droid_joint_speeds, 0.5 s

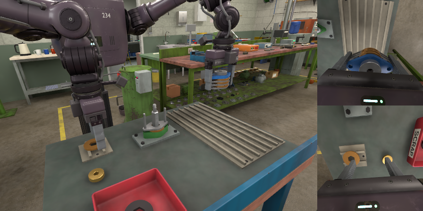R joints 107 47 -115 115 -74 5 -101, 430 -195 961, 1 0 -100, 98 -22 1, 78. L joints 121 33 -128 88 -71 26 128, 548 224 1037, 0 0 -100, 22 97 0, 96. Torso joints 766. Base. Camera 844 -336 1219, -68 61 -40, 68 73 -4

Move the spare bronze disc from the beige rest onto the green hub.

[0.04, 0.13, -0.03, 0.45, 0.00, -0.12, 0.30, 0.29, 0.00, -0.01, 0.00, -0.01, 0.00, 0.00, 0.00, 0.22, 0.000, 0.000, 0.000, 0.000]
